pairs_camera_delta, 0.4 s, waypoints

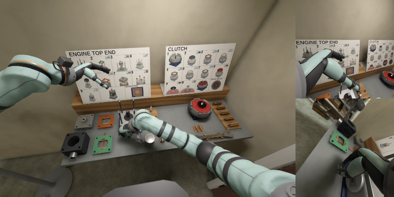R -119 210 624, -1 70 71, -98 -15 14, 6, tips 13 26 104, 13 53 105, 5 37 56. L -155 -78 427, 76 32 57, 18 73 -66, 81, tips 13 10 103, 18 -89 104, 3 -89 105. Base. Camera 1446, 1 -70 -71

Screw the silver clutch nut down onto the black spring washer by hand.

R: position x=+38 y=-45 z=-41 rotation rx=-0.1 ry=+0.0 rz=+0.0 grip=-6 thumb thumb_x=+1 thumb_y=+10 thumb_z=-3 index index_x=+1 index_y=-10 index_z=-3 middle middle_x=+0 middle_y=+1 middle_z=-3 | L: position x=+0 y=+0 z=+0 rotation rx=-0.1 ry=-0.1 rz=+0.0 | base forward=+0 left=+0 turn_left=+0.0
